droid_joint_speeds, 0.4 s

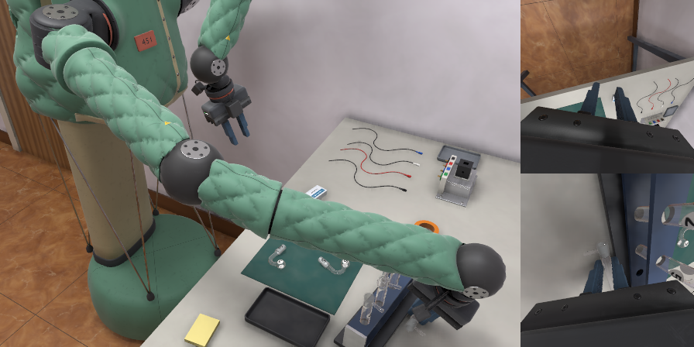R joints 79 27 -88 39 -79 95 116, 996 -350 20, -30 20 -93, -92 21 34, 17. L joints 138 -8 -128 129 101 -47 91, 470 -112 159, 25 17 -95, 41 87 26, 28. Torso joints 630. Camera 987 -1033 804, -36 73 -59, 90 44 -1

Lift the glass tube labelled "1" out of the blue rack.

[0.09, 0.02, 0.07, -0.01, 0.03, -0.01, -0.12, 1.00, 0.00, 0.00, 0.00, 0.00, 0.00, 0.00, 0.00, 0.74, 0.000]
